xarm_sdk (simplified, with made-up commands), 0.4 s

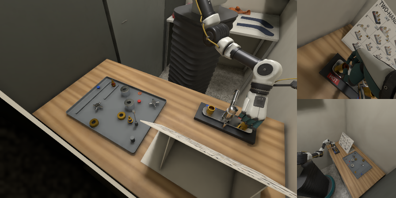R 635 -305 65, 0 0 -100, 67 -75 0, 7, tips 18 31 107, 18 62 109, 7 44 64, -10 42 58, -22 41 52. Base. Camera 710 -798 589, -59 27 -76, 47 88 -4
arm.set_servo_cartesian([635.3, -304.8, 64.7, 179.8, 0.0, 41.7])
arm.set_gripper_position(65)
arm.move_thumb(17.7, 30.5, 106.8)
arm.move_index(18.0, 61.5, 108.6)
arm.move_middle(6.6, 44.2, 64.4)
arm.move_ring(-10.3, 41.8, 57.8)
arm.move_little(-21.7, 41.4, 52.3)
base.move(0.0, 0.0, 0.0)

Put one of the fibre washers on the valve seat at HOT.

arm.set_servo_cartesian([635.3, -304.9, 63.9, 179.8, 0.0, 41.7])
arm.set_gripper_position(52)
arm.move_thumb(17.7, 30.5, 106.4)
arm.move_index(18.0, 61.0, 108.1)
arm.move_middle(6.7, 44.3, 64.4)
arm.move_ring(-10.5, 42.0, 57.7)
arm.move_little(-21.3, 41.5, 52.3)
base.move(0.0, -0.1, 0.0)
